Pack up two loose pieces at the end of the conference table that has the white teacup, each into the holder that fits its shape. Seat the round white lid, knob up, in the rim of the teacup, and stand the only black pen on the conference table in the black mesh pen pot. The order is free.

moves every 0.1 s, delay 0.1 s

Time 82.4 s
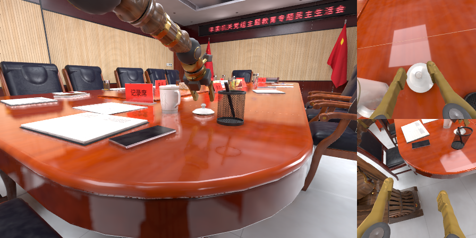C514 R555482272442568544579535551100e619458178 L525521420531568566590499457048e466463319

L498513492
L498510492
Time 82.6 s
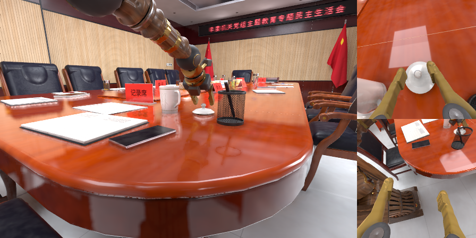C514 R555482272442568544579535551100e619458178 L525524420532568567590499457048e467464319

hold
hold
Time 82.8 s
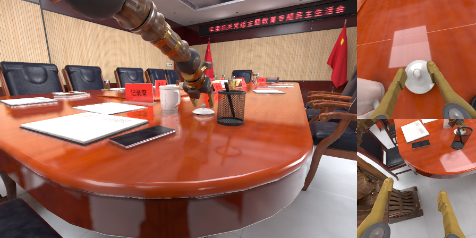C514 R555482272442568544579535551100e619458178 L525526420532568566590499457048e467465319

hold
L498498493501500500460
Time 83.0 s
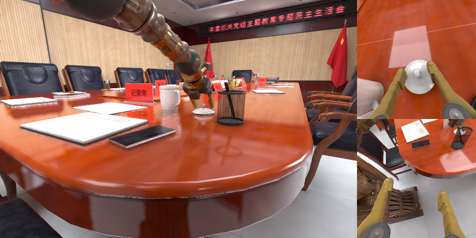C514 R555482272442568544579535551100e619458178 L525527420532568567590499457048e467465319

L498498493501500500460
L499498492501500500460
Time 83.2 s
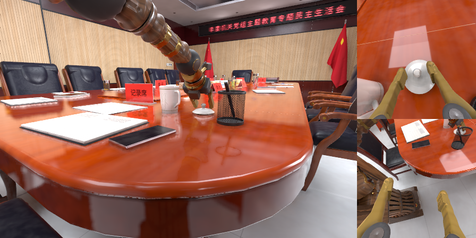C514 R555482272442568544579535551100e619458178 L525527420532567567590499457041e467465319

L499498492500501500467
hold
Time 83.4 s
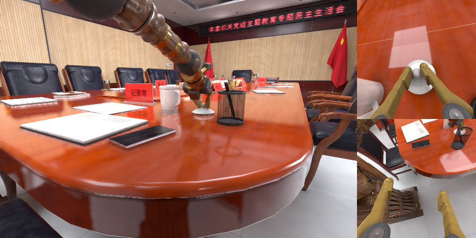C514 R555482272442568544579535551100e619458178 L525527420532567567591500457016e467465319

hold
L498497493501500500500
